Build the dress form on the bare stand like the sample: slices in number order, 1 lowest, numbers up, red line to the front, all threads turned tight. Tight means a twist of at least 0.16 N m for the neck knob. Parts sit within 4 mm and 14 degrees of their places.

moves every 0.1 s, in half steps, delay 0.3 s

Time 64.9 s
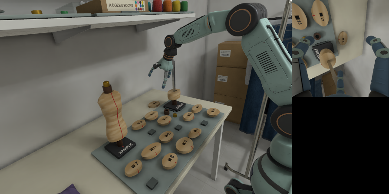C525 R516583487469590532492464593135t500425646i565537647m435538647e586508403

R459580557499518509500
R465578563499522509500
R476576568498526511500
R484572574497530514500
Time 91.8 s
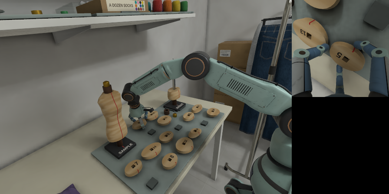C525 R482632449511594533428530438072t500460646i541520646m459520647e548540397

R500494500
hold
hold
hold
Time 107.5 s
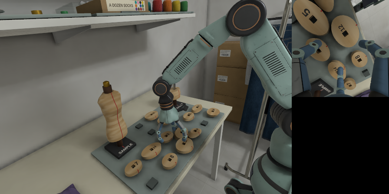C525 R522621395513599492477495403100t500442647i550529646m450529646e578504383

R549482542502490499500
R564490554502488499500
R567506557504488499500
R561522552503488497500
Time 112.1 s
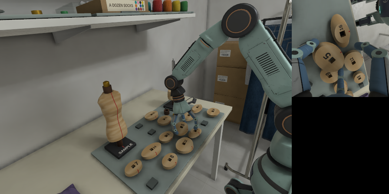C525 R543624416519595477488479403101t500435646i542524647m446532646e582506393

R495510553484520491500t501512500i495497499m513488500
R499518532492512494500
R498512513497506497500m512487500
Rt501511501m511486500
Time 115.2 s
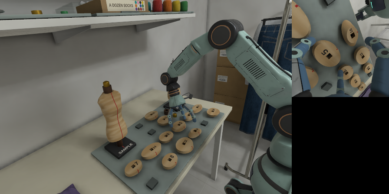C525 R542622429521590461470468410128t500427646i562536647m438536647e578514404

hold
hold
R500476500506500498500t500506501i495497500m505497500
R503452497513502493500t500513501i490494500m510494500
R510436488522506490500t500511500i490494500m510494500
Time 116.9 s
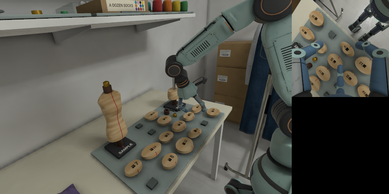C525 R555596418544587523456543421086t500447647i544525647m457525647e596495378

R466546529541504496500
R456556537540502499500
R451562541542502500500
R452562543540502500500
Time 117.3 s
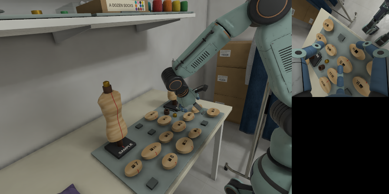C525 R554600419550575544456565438086t500448647i544525647m456525647e588498379

R455558540538502499500
R468544529528500501500
R481528517517500500500
R493512509
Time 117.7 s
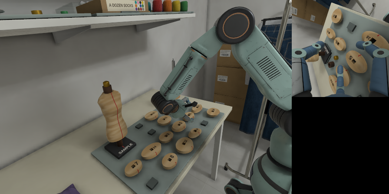C525 R542613430552555565456583465086t500448647i544525647m456525647e562515382

hold
hold
hold
R501512497
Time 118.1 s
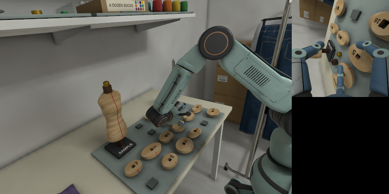C525 R538618434553548570456586474086t500448647i544525647m456525647e557520383

R500524494
R501532496
R501534497
R502534499
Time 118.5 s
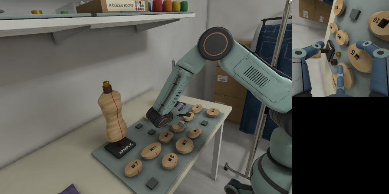C525 R539620433553548570456586474086t500448647i544525647m456525647e557520383

R500530500
R500520500
R500512500t500506500i495497500m505497500
R501506502t500512500i490494500m510494500
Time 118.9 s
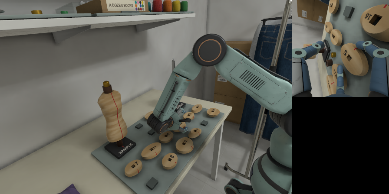C525 R539628433553548570456586474086t500448647i544525647m456525647e552526384

Rt500508500i494497500m506497500
Rt500500499
Rt500500499i492497499m508497499
Rt500503499i489495498m511495498
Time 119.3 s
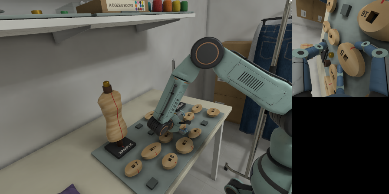C525 R539630433553548570456586474074t500458647i541522647m459522647e552527384

hold
hold
hold
R500498500
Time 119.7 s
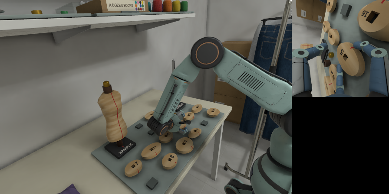C525 R539630433553548570456586474072t500459646i540520646m460520646e552527384

R500496500
R500496500
R500494500
R500492500
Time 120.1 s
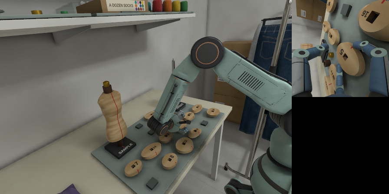C525 R539629433553548570456586474070t500460646i540519646m460519646e552527384

R500494500
hold
hold
hold
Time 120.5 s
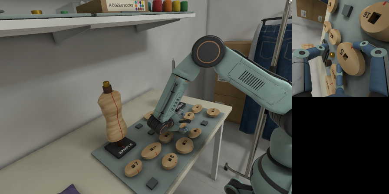C525 R539628433553548570456586474070t500460646i540519646m460519646e553526384

hold
R496504499497500497500
R493506498494502494500
R495506498t500497500i494500499m506500499
R497502499497500499500t500493501i500504500m500504500
Rt500490501i504506500m496506500
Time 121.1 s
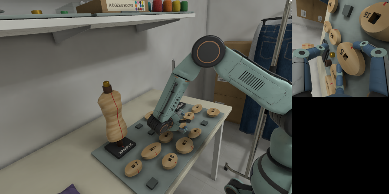C525 R538629433554548569457586473070t500460646i540519646m460519646e552527385

Rt500492500i505506500m495506500
Ri504505500
Rt500498500i502502500
Rm499500500
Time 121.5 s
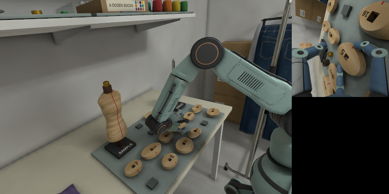C525 R538629433554549568458586471081t500452647i542523646m458524646e552527385

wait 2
R502502499503498503500
R504504499506496504500
R504504499506498504500
R502504499503498503500t500506500i495497500m506497500
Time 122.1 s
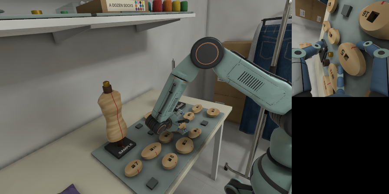C525 R538629433554549568458586472088t500448647i545526646m455526646e552527384

R501502502t500512500i490494500m511494500
Rt500508500i493496500m507496500
R503500501t500500499i496498500m504498500
Rt500500499i492496499m508497499
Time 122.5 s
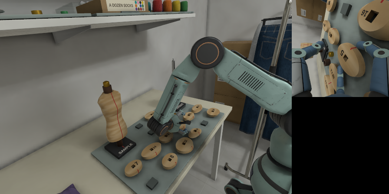C525 R538630433552548571456586474085t500450647i544526646m456525646e552527384

R500500500t500504499i489495498m511495498
hold
Rt500503500
Ri489497499
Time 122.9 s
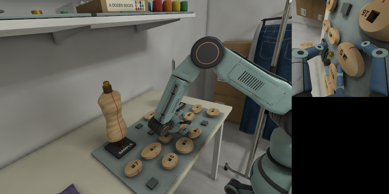C525 R538630433551548571456586474075t500457646i542522647m459522646e552526384

hold
R500498500
R500496500
R500496500
R500494500
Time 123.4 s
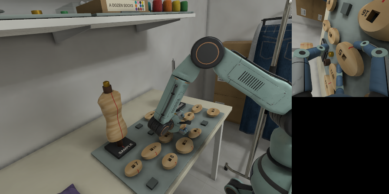C525 R538630433551548571456586474071t500461646i541520646m459520646e552527384

R500492500
hold
hold
hold
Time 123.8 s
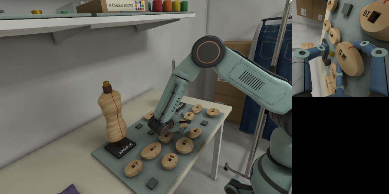C525 R538628433551548571456586474071t500461646i541520646m459520646e552525384

hold
R500478500
R501452502
R497426510
R495408521
R491406535
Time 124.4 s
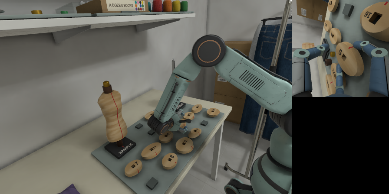C525 R538625433551548571456586473071t500461646i541520646m459520646e555522384

R489406546501502502500
R488406551
R488408551
R488410549500500500500
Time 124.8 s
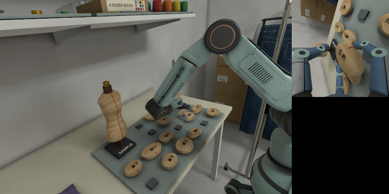C525 R537606439551549571456586473071t500461646i541520646m459520646e566512384

R486408550501500502500
R487406552501500502500
R488410551
R488410551501500502500
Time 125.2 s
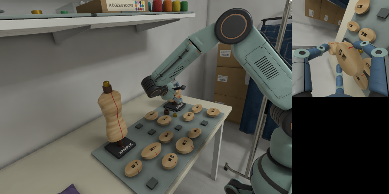C525 R534585450551550570455585473071t500461646i541520646m459520646e573507385

R488414551
R487418552
R485422552
R487428553
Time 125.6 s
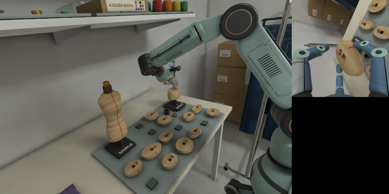C525 R532565461551551570453584473071t500461646i541520646m459520646e576506387

R488434551501500502500
R490452538
R494470524502498499500
R498486511
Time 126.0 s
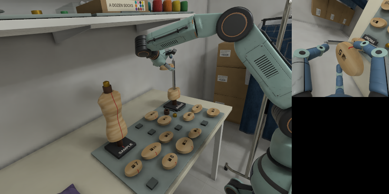C525 R529549471551551570453584473071t500461646i541520646m459520646e574508389

R499496504
hold
hold
R499500498
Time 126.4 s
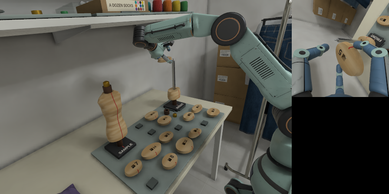C525 R528542477550551570453584473071t500461646i541520646m459520646e572511392

hold
hold
hold
hold
hold
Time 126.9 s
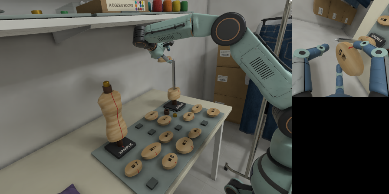C525 R528542477550551570453584473071t500461646i541520646m459520646e572511392

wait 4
R508500512
R517500524
R525498534
R529498540
R533500544
R533500545
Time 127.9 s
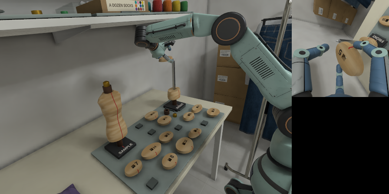C525 R531542482550551570453584473071t500461646i541520646m459520646e574510393

R531498546
R531498544
R529502540
R528504537
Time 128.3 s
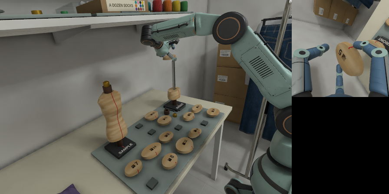C525 R538542491550551570453584473071t500461646i541520646m459520646e576510395

R516512522
R505518509
R500520500
R500518500
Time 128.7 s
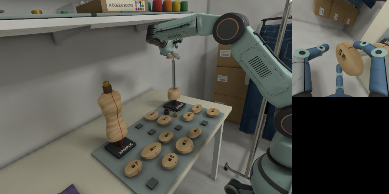C525 R544543499550551570453584473071t500461646i541520646m459520646e578511399

R500516500
R500518500
R500518500
R500518500
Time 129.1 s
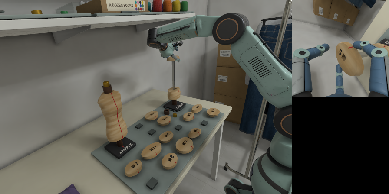C525 R544547500550550570453584473071t500461646i541520646m459520646e578511399

R499524498501500502500
R499530498
R502534499504500505500
R502540499506500506500m511498499
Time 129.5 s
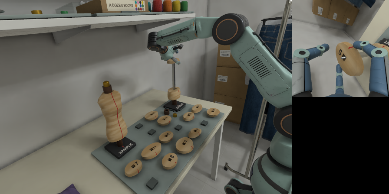C525 R544552499550550570453584473071t500461646i541520646m459520646e578511399

R502556499504500505500
R499574498
R500586500
R500594500
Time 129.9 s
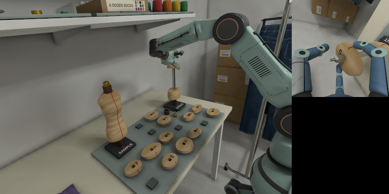C525 R544559499548550572450583476071t500461646i541520646m459520646e578511399

R500598500
R498596501
R498584501
R499566498i490498499
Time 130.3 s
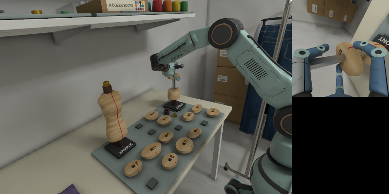C525 R544582500548550572450583476071t500461646i541519646m459520646e574516403

R499546498t500496500i494500499m507500499
R500528500t500490501i501505500m499504500
R502514499t500486501i506507500m494507500
Ri506507500m494507500
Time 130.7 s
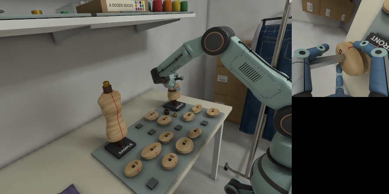C525 R544597500548550572450583476072t500460646i541519646m459520646e570521406

Rt500494500i505506500m495505500
Ri502502500m498502500
hold
R496496495
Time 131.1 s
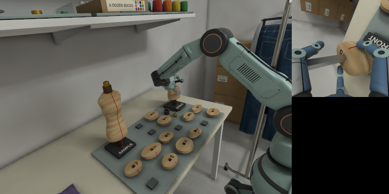C525 R544599499548550572450583476090t500447647i546526646m454527646e570522407

R492492488
R483482466
R480476444t500505500i495497500m505497500
R493486422499500498500
R516504407499500496500t500505500
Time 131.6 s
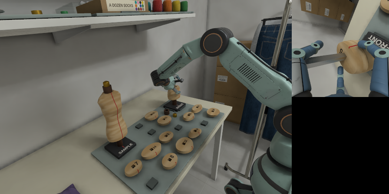C525 R543597497548550572450583476093t500446647i548528646m453528646e570520405

R536522411498498494500t500502500i497498500m503498500
R549538419496498495500t500506500i492496500m507495500
R553552422496498495500t500502500i497498500m503498500
R550558427496500495500i501500500m499500500
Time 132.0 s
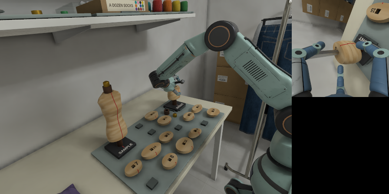C525 R542595482548550572451583475084t500450647i543525646m457525646e571515398

R542566438497500497500i502501500
R535572449497500497500t500499500i502501500m498501500
R524560466
R516540479
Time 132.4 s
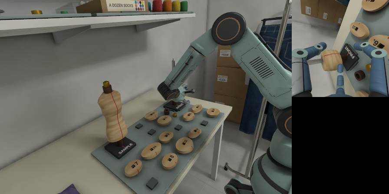C525 R554607463549549572455585473077t500453647i540523646m460523646e573511393

R507520491499500498500
hold
hold
hold
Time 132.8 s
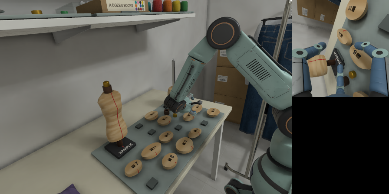C525 R558618456549549572456585472078t500453647i541523646m459523646e569514394

R499512498
R499526498
R499532498
R500534500
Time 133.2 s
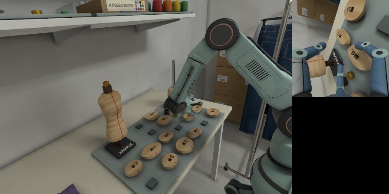C525 R559619456549549572456585472078t500453647i541524646m459523646e568515394

R500532500
R500528500
R500520500
R500512500t500506500i495497500m505497500
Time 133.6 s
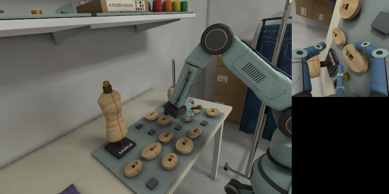C525 R558626456549549572457585472078t500453647i541524646m459523646e565519396

R501506502t500512500i490494500m510494500
Rt500505500i496498500m504498500
Rt500500499i496498499m504499499
Rt500501499i491497498m508497498
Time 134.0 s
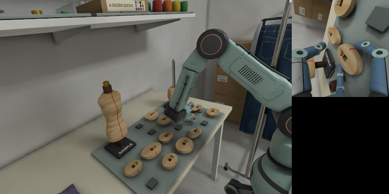C525 R558630456549549572456585472076t500454647i540523646m460523646e562522397

Rt500505499i489495498m511495498
hold
hold
R500498500
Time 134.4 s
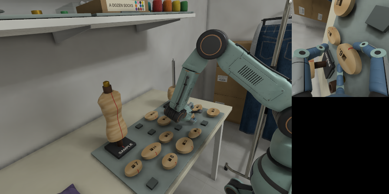C525 R559631456549549572456585472067t500461646i538520646m462520646e562522397

hold
R500498500
R500496500
R500492500
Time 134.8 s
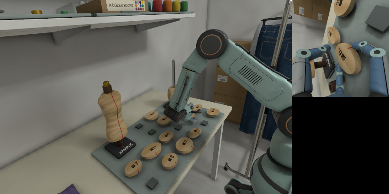C525 R559630456549549572456585472063t500465646i538518646m462518646e562522397

R500492500
R500494500
hold
hold
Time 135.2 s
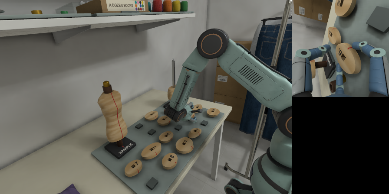C525 R559629456549549572456585472063t500465646i538518646m462518646e563521397

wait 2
R500496500
R500480500
R500458500
R495430504
